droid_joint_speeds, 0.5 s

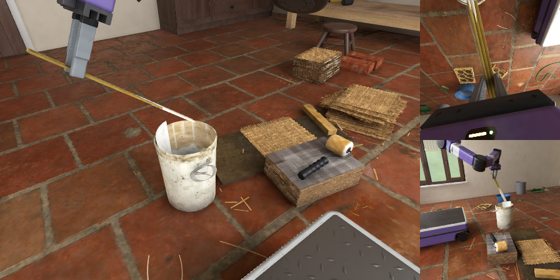R joints -127 -57 98 113 80 -87 -40, 749 126 503, -4 48 -88, -100 -9 -1, 22. Torso joints 22. Camera 202 195 671, 68 -46 -58, -58 -81 -4

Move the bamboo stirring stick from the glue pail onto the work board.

[0.26, -0.09, -0.30, 0.12, -0.05, -0.16, -0.64, 1.00, 0.000]
